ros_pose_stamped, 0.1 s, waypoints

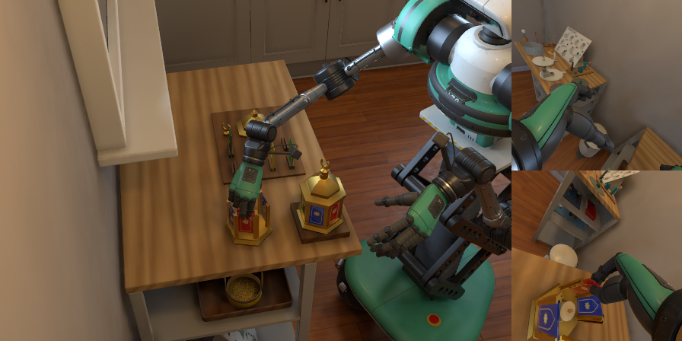R 637 -150 126, 20 -5 -98, 64 76 9, 0, tips 14 38 124, 23 51 126, 7 53 125, -10 42 56, -22 42 51. L 534 217 391, 59 -56 -58, -70 -71 -3, 96, tips 15 12 123, 21 -106 124, 4 -106 125, -13 -107 122, -28 -104 102. Base. Camera 1137 772 1298, -36 -62 -70, -86 50 -1
right_pose: {position: {x: 0.6372, y: -0.1502, z: 0.1262}, orientation: {x: 0.346, y: 0.932, z: 0.010, w: 0.103}}
right_gripper: {position: 0.0000}
right_thumb: {thumb_x: 0.0143, thumb_y: 0.0384, thumb_z: 0.1239}
right_index: {index_x: 0.0231, index_y: 0.0514, index_z: 0.1258}
right_middle: {middle_x: 0.0067, middle_y: 0.0526, middle_z: 0.1250}
right_ring: {ring_x: -0.0100, ring_y: 0.0424, ring_z: 0.0561}
right_little: {little_x: -0.0219, little_y: 0.0419, little_z: 0.0511}
left_pose: {position: {x: 0.5341, y: 0.2170, z: 0.3914}, orientation: {x: 0.819, y: -0.344, z: 0.429, w: 0.163}}
left_gripper: {position: 0.0960}
left_thumb: {thumb_x: 0.0151, thumb_y: 0.0120, thumb_z: 0.1231}
left_index: {index_x: 0.0211, index_y: -0.1056, index_z: 0.1242}
left_middle: {middle_x: 0.0040, middle_y: -0.1062, middle_z: 0.1253}
left_ring: {ring_x: -0.0126, ring_y: -0.1069, ring_z: 0.1215}
left_little: {little_x: -0.0281, little_y: -0.1044, little_z: 0.1022}
base: {forward: 0.0000, left: 0.0000, turn_left: 0.000}

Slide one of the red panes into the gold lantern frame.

right_pose: {position: {x: 0.6361, y: -0.1500, z: 0.1030}, orientation: {x: 0.346, y: 0.932, z: 0.011, w: 0.104}}
right_thumb: {thumb_x: 0.0161, thumb_y: 0.0482, thumb_z: 0.1203}
right_index: {index_x: 0.0231, index_y: 0.0463, index_z: 0.1238}
right_middle: {middle_x: 0.0057, middle_y: 0.0466, middle_z: 0.1219}
right_ring: {ring_x: -0.0101, ring_y: 0.0426, ring_z: 0.0560}
right_little: {little_x: -0.0214, little_y: 0.0415, little_z: 0.0513}
left_pose: {position: {x: 0.5336, y: 0.2165, z: 0.3918}, orientation: {x: 0.819, y: -0.343, z: 0.430, w: 0.162}}
base: {forward: 0.0001, left: 0.0007, turn_left: 0.000}
